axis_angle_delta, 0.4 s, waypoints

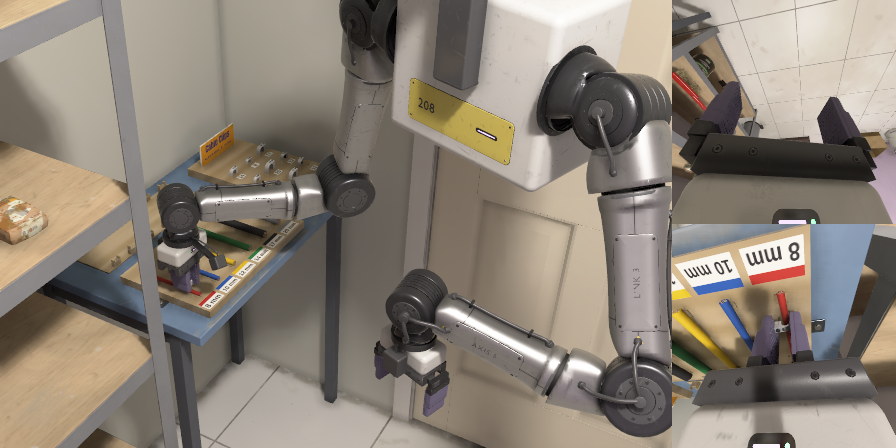R 336 -440 842, -1 0 -100, 94 34 -1, 17. L 275 110 932, 0 0 -100, 0 100 0, 94. Base. Camera 1010 742 1903, -55 -61 -57, -75 66 2

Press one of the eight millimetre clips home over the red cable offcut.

right position: -0.2 0.1 -1.6; gripper: 0.0
left position: 0.0 0.0 0.0
base: 0.0 0.0 0.0
